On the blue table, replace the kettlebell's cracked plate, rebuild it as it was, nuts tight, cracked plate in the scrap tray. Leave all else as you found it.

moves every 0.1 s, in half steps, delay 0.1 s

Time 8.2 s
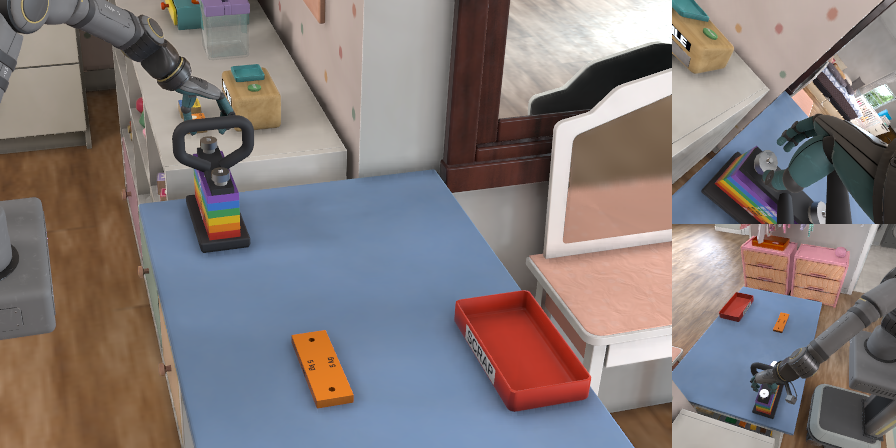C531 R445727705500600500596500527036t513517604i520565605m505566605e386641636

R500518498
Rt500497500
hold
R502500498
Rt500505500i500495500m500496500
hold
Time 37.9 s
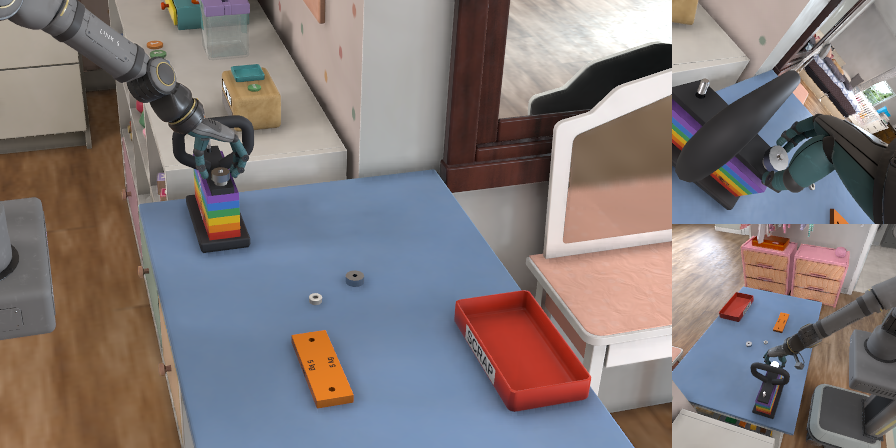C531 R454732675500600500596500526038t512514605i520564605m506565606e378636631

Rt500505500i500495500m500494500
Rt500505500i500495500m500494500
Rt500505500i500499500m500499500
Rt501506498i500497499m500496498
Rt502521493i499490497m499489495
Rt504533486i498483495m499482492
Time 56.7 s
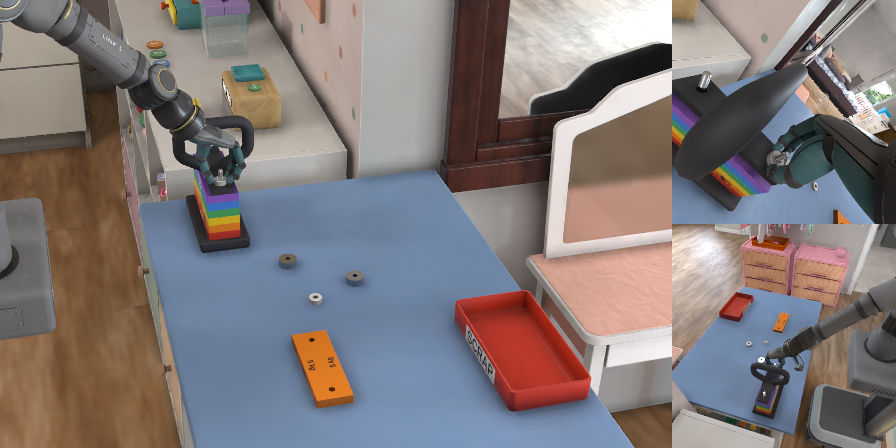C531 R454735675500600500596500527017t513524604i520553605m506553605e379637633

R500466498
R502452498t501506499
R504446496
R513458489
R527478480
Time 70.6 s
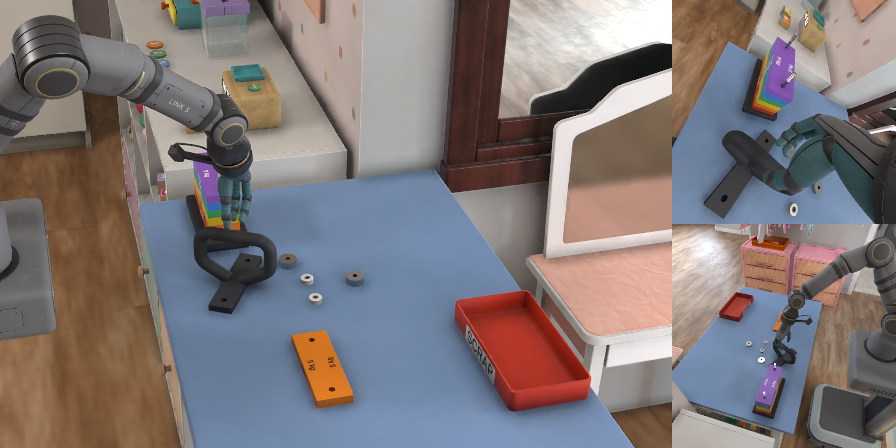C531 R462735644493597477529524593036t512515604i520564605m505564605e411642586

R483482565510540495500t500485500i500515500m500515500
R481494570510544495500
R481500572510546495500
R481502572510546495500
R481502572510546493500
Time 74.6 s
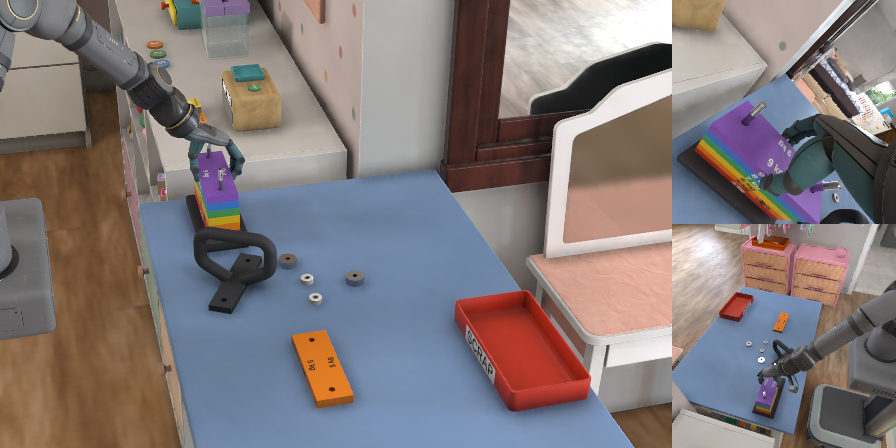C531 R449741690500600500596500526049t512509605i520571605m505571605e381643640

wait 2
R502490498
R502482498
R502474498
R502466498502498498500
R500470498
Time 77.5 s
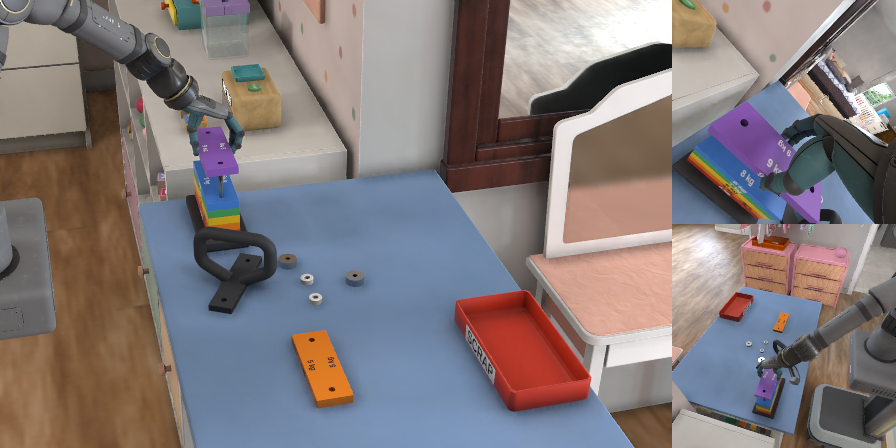C531 R450728690500600499596500526049t512509605i521571605m505571605e381637632

R537462489t507549479
R567492481
R593524477
R612552471
R622564469
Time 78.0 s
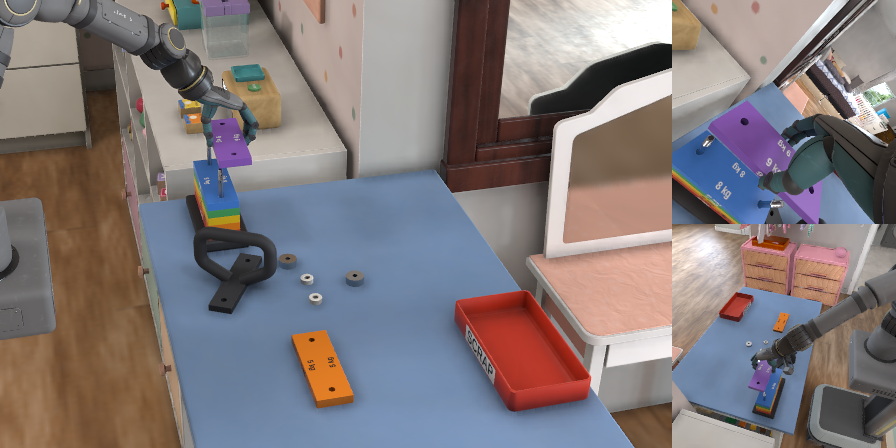C531 R458724688500600499597500526049t514509605i521571605m505571605e386638631

R626568466502500500500
R626570466
R622574469
R616580469
R598594475
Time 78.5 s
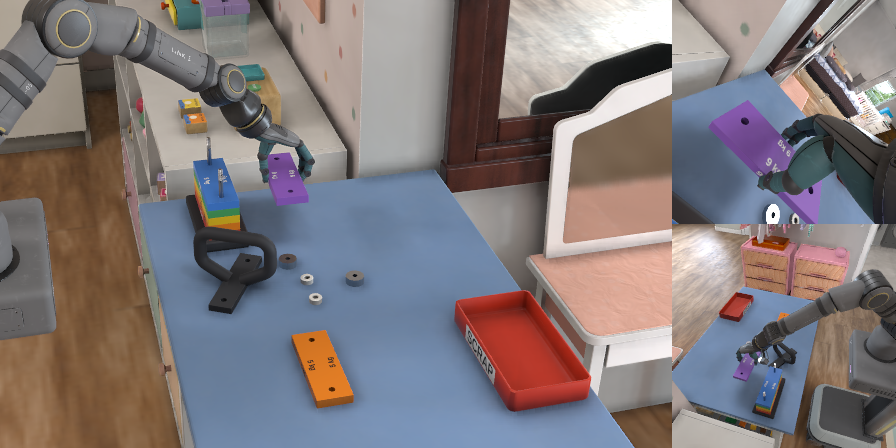C531 R483739682499600499597501526049t514509605i521571605m505571605e404651634

R579604478
R551600486t503549478
R527586492
R512560497
R502542498t503540487i498478496m500480495
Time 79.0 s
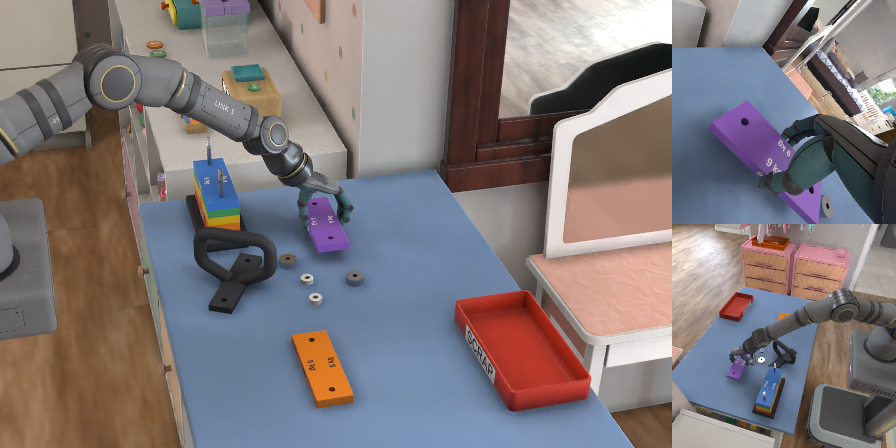C531 R499760678499600499597501526049t513509605i521571605m505571605e417671634

R500520498t501514499i499493500m500493499
Rt501500500i500501500m499500500
Rt501499500i500502500m499501500
Rt501499500i500502500m500502500
Rt501499500i500502500m500502500
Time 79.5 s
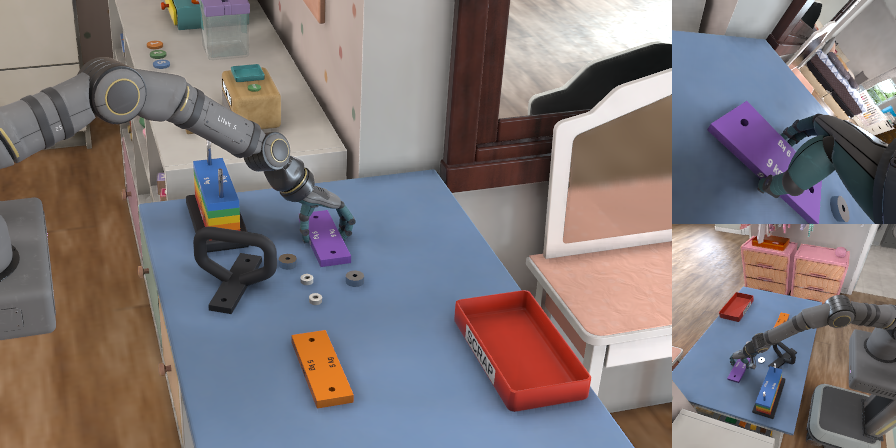C531 R499766678500600500597500526054t513507605i521573605m505573605e418676635

Rt501496499i500505500m500505500
Rt500490499i500510500m500510500
Rt499493500i500507500m500507500
Rt499497501i499502500m500503500
Ri499497500m500498500
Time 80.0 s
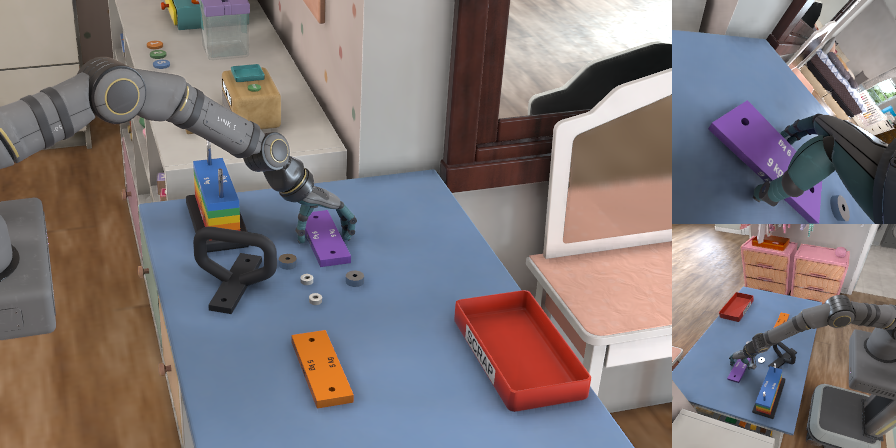C531 R499766678500600500597500526071t513498604i521582606m505582606e418676635

Rt500502500i500496500m500496500
Ri500497500
hold
Rt500501500
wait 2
R500480498
R498458500
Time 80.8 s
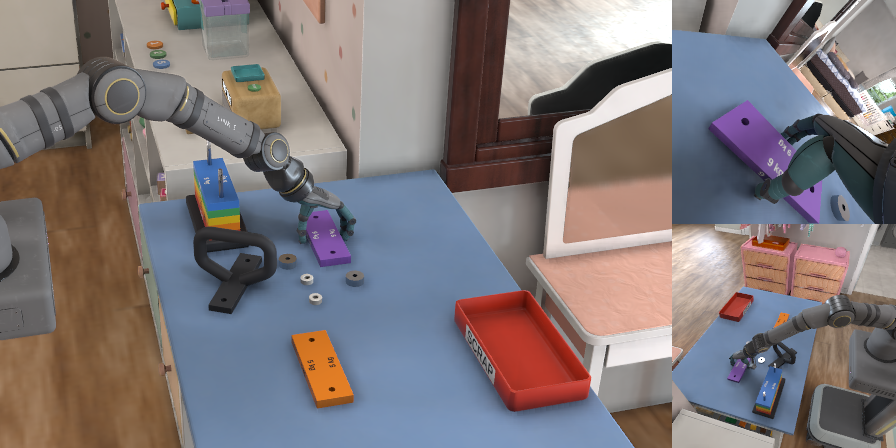C531 R499766678500600500597500526065t513501605i520578606m505578606e418676635

R488426503
R472404506t500498500i500502500m500502500e475420488
R447398510
R423406516
R401424521
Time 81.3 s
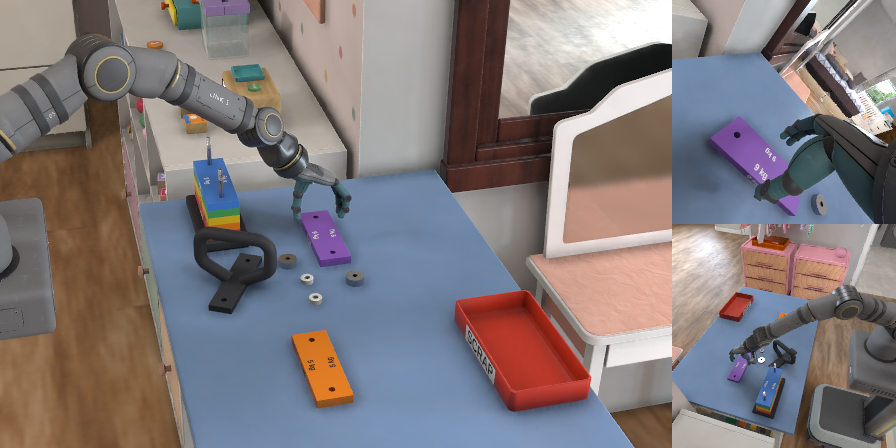C531 R496752679500600500597500526067t513500605i520579606m505579606e415664634

R390438524
R384446527
R380450527
R380452527
R382456525
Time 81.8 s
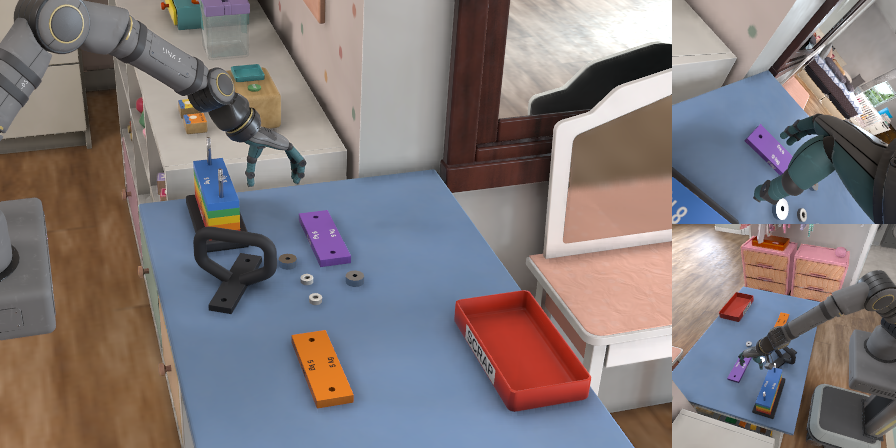C531 R474739685500600500596500526068t513499605i520580606m505580606e397647636

R392466524
R405480521500500500500
R431506515
R455528509
R478532504
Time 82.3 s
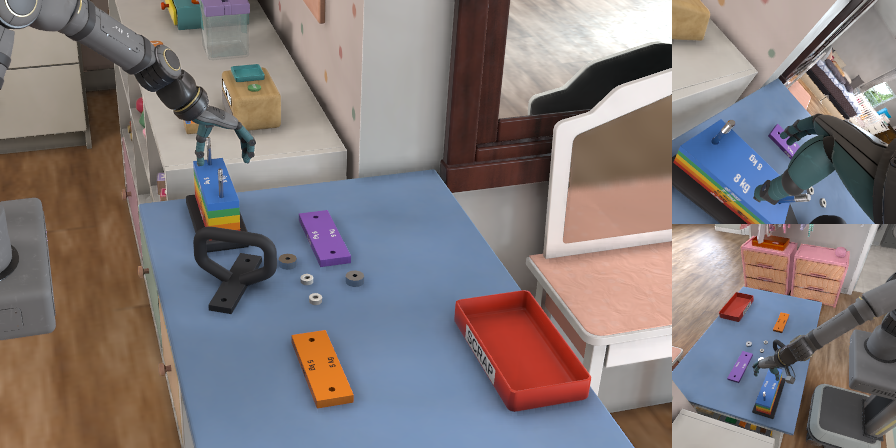C531 R453733690501600500596499526068t513499605i520580606m505580606e382640636

hold
hold
R500502498
hold
hold
hold
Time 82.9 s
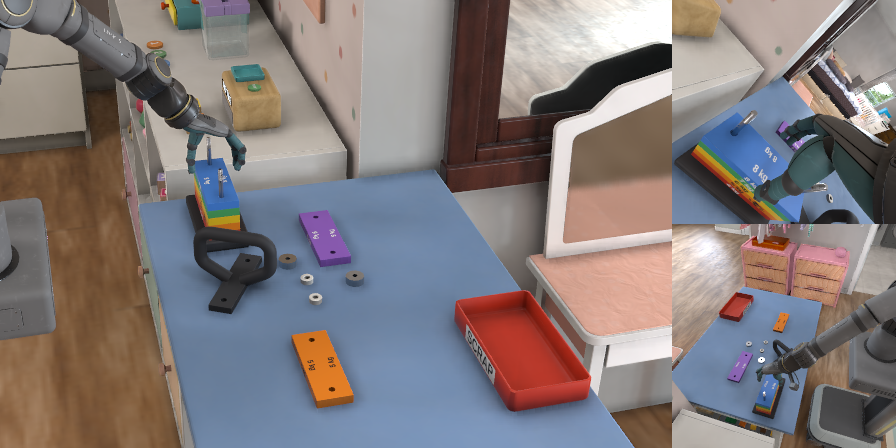C531 R449737690500600500596500526068t513499605i520580606m505580606e380641638

R502512498t500502500i500498500m500498500
R502526498t500505501
R502540498t501519500i499492500m500491499
R502544498t500503500i500499500m500498500
R502534498t500514499i500493500m500493499
R502520498t500490499i500503500m500504500
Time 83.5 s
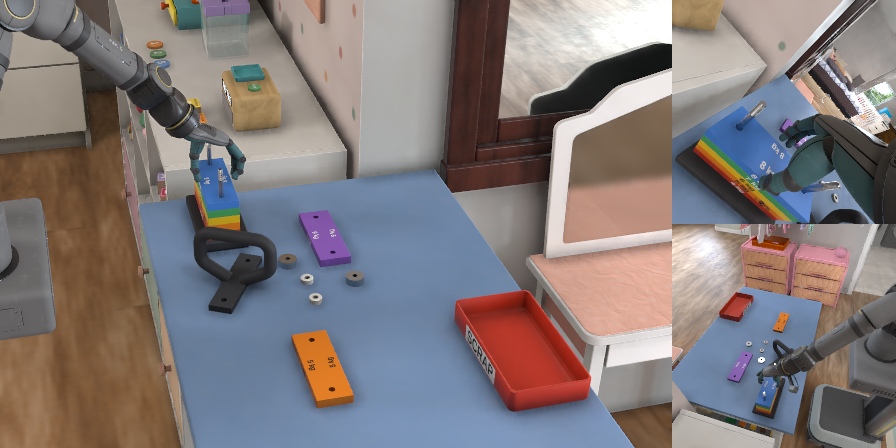C531 R450742690500600500596500526052t513510605i520575606m505574605e380644641

R502508500t500491499
Rt500489499i500504499m500504500
Rt500496500i500502500
Rt500504500i500499500m500497500
Rt500506500i500495500m500495500
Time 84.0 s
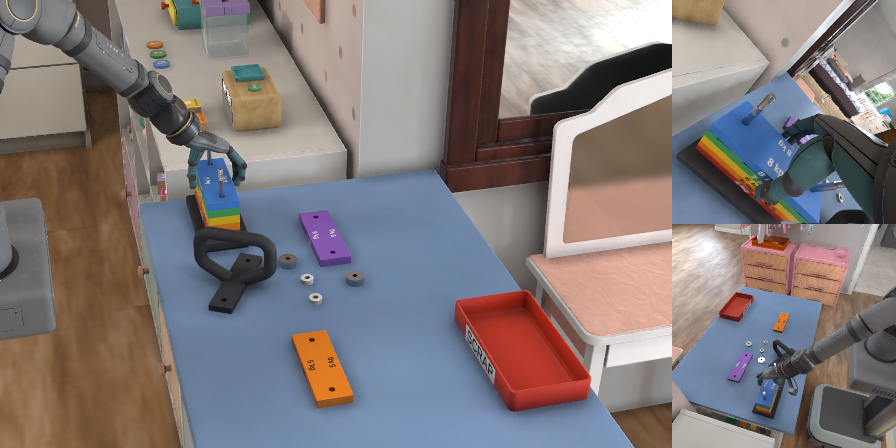C531 R450745690500600500596500526066t513499604i520578605m505578605e380646643

Rt500505500i500496500m500495500
Rt500505500i500496500m500495500
Rt500506500i500495500m500500501
Rm500501500
R500500498500498502500t500501500i501500500m500499500
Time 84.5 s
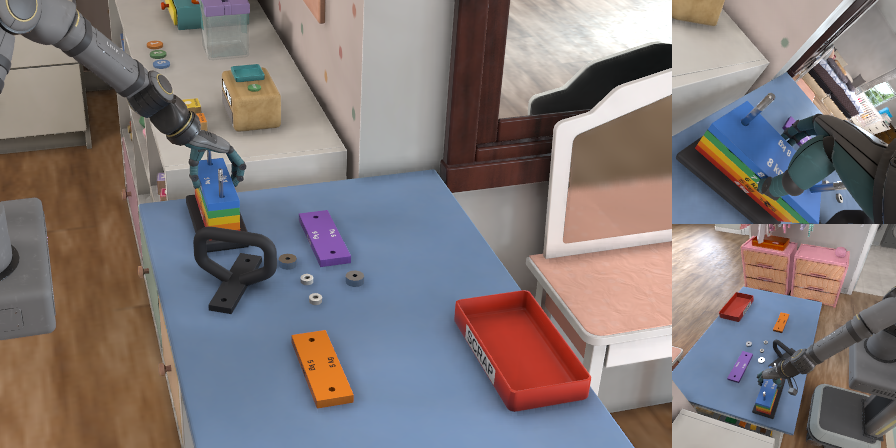C531 R450745690500600500596500526054t513507604i520573605m505574606e380646643

Rt501519498i499491500m500490498
Rt503537491i499481498m500480496
Rt505549481i498473495m499475493
hold
Rt505549479i498472494m499474492
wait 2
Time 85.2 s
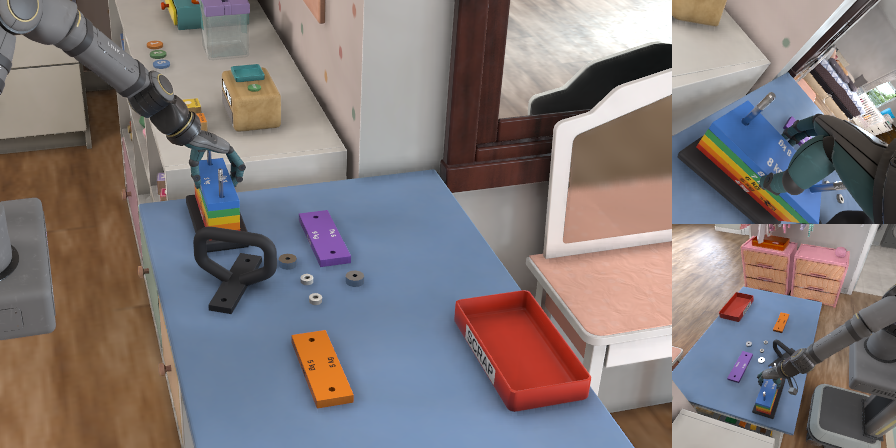C531 R450745690499600500596501527049t513510605i520572605m505572605e381646642

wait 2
R500492498
R500482498
R500474498
R502466498
R502470498
R502474498
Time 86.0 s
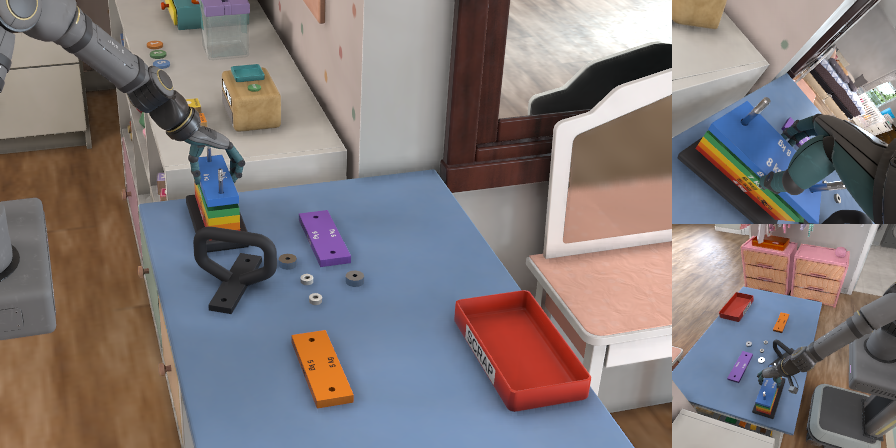C531 R449742690499600500596501527049t513510605i520572605m505572605e381644641

hold
hold
hold
hold
R500484498
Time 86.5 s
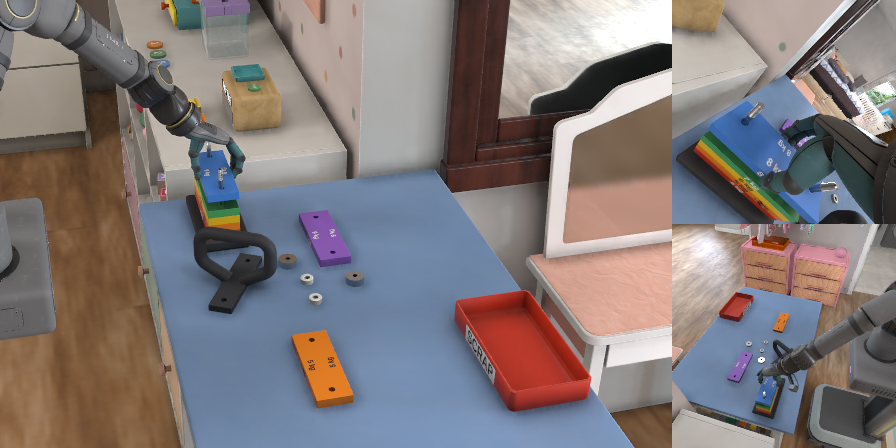C531 R450741690499600500596501527049t513510605i520572605m505572605e381643640

R500476498
R500466498
R500462498
R500458498
R500458498
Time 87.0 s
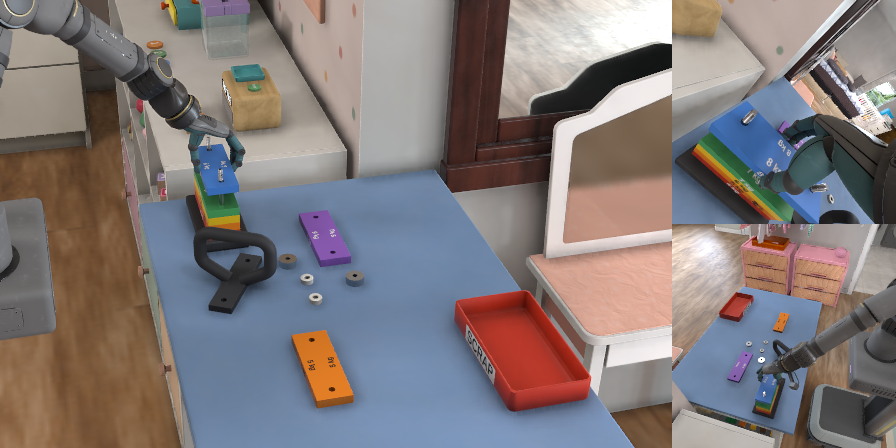C531 R450737690499600500596501527049t513510605i520572605m505572605e381641638

R500458498
R500462498
R500470498
hold
hold
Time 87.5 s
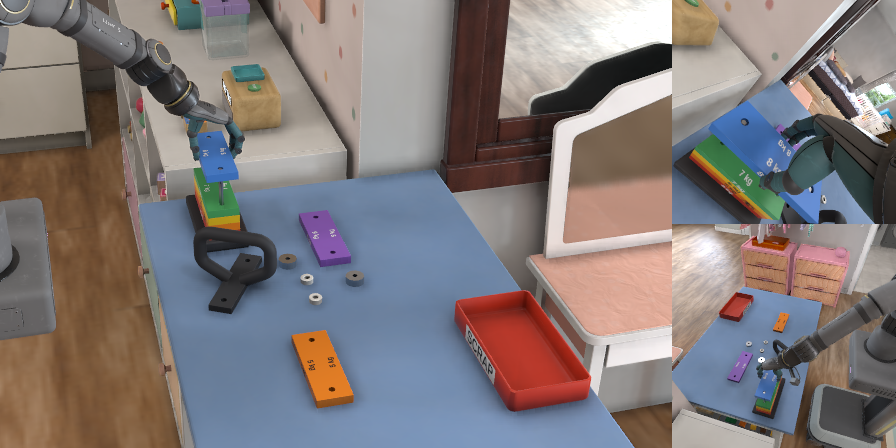C531 R450730690499600500596501527049t513510605i520572605m505572605e381638634

hold
hold
R500482500
R500472500
R500462500
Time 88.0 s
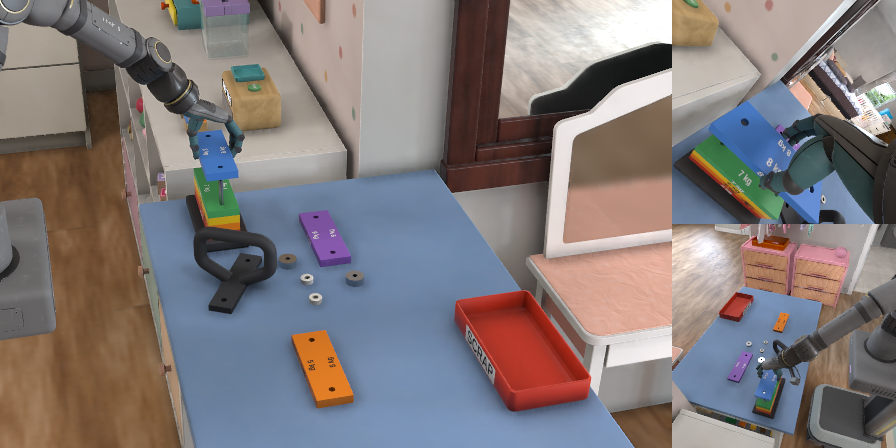C531 R450730690499600500596501527049t513510605i520572605m505572605e381638634

R502456498
R514452495
R531456490
R561484481
R587516477
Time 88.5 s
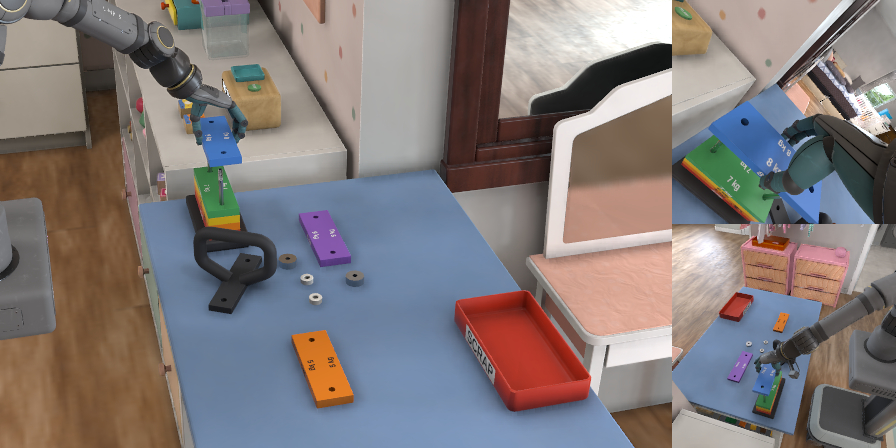C531 R452722690499600500596501527049t513510605i520572605m505572605e381636630

R608546472
R618560471
R622568469
R622568469
R622570469
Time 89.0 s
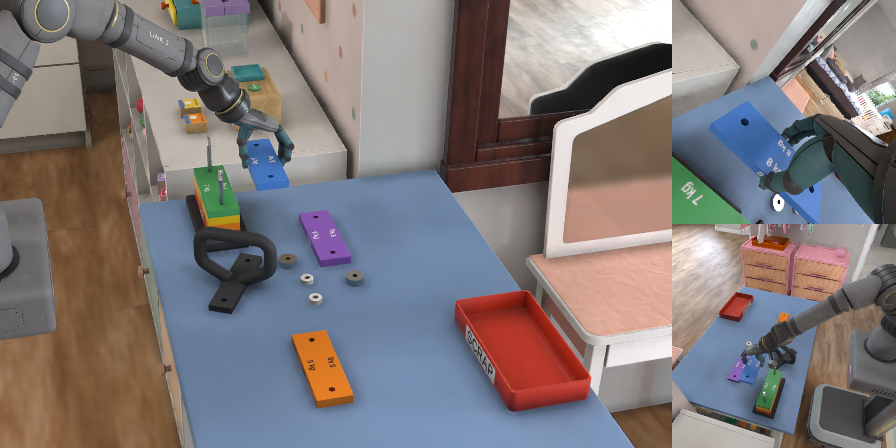C531 R474733685499600499596501527049t513510605i521572605m505572605e395644634

R620572469
R608582472
R590592475
R561590481
R533578489
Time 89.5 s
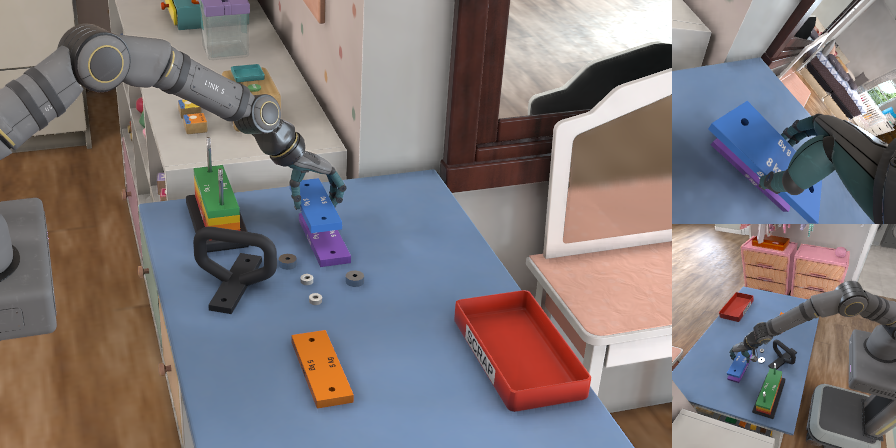C531 R496751679499600499596501527049t513510605i521572605m505572605e413662633

R514554495
R504538500t503539487i498478496m500480495
R500518500500500500500t500514498i499493499m500493499
Rt500499500i500501500m500501500
Rt500499500i500502500
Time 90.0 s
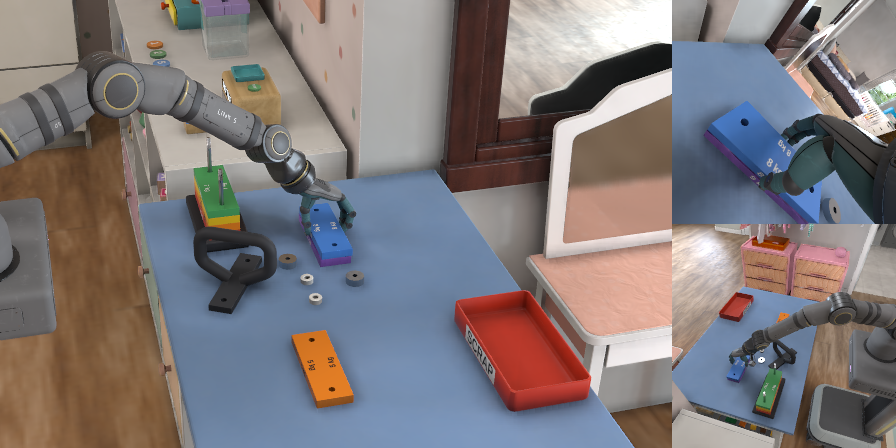C531 R499762679499600500596501527051t513509605i520572605m506572605e418673634

Rt500499500i500502500m500502500
Rt500499500i500502500m500502500
R500500498t501496499i500505500m500505500
Rt500489499i500509500m500510500
Rt500493500i500507500m500507500
Rt500497500i500502500m500502500
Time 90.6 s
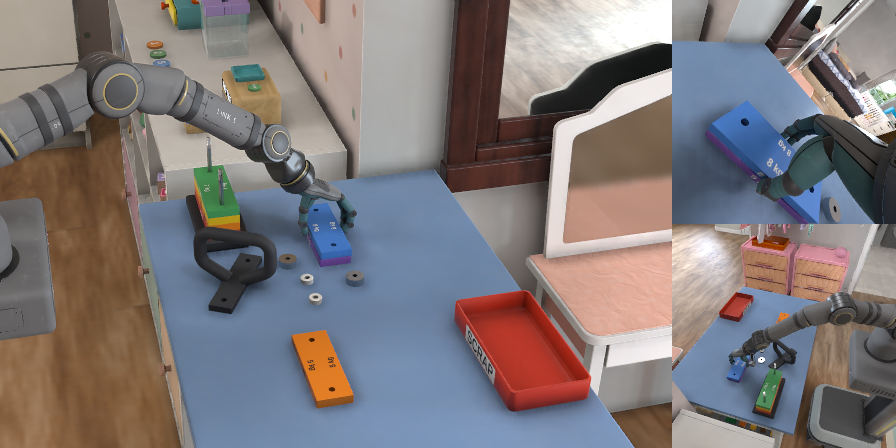C531 R499762679499600499596501527064t513503604i520579605m506579605e418673634

Rt500501500i500498500m500498500
Rt500502500i500496500m500496500
Ri500496500m500496500
hold
hold
hold
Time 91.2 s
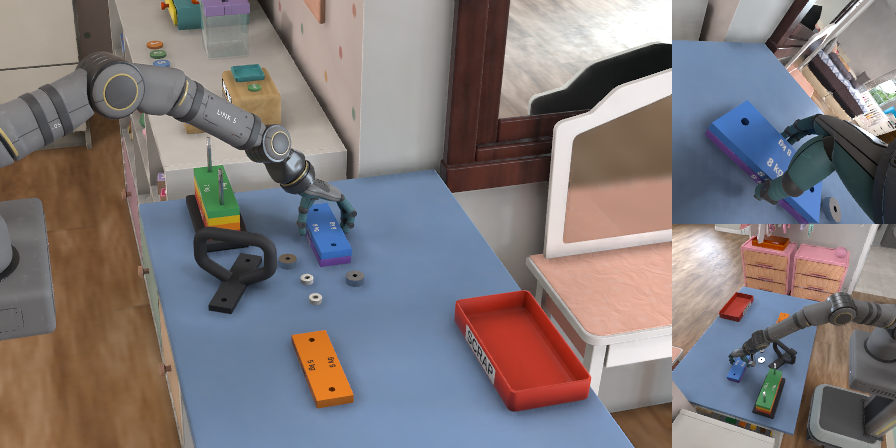C531 R499762678499600499596501527065t513500604i520578605m506578605e418673634

R500478498
R496456498
R478428504
R455414509t500499500i500502500m500502500
R423420518
R397436522500500500500
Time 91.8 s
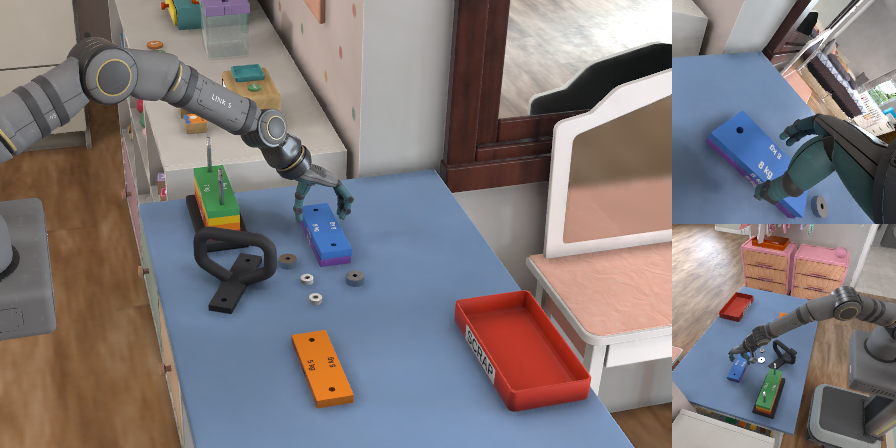C531 R497753679499600500596501527065t513500604i520578605m506578605e415666634

R380454527
R372462528
R368466528500500500500
R368468528
R374470528500502500500
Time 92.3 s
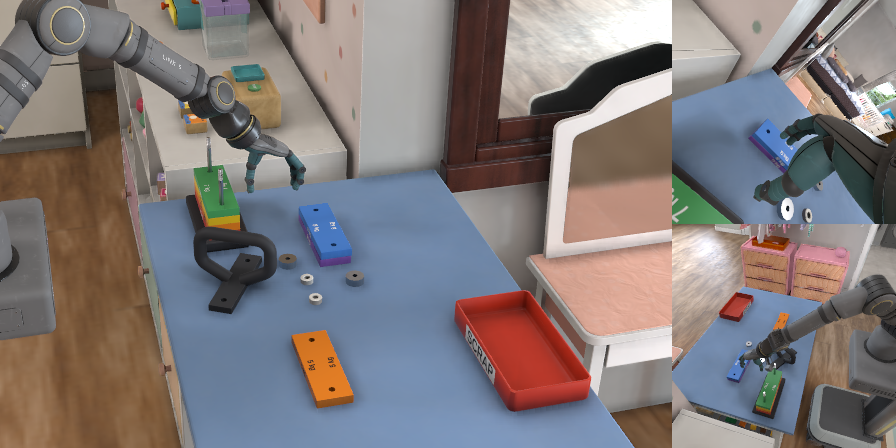C531 R473742685500600500596500527067t513499604i520579605m506579605e397649638

R384476527
R409492521
R439510513
R468516506
R486512501
